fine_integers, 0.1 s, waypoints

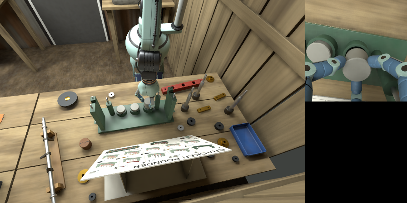R 466 -96 89, 0 0 -100, 33 94 0, 37, tips 0 -26 146, 23 14 146, -23 14 146. Base. Camera 872 -172 685, -55 13 -82, 18 98 4
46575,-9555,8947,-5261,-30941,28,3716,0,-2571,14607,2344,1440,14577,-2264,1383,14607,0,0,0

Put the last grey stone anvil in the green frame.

46658,-9629,8747,-5267,-30979,212,2328,0,-496,13703,-243,-71,13213,293,-115,13152,-6,-8,2
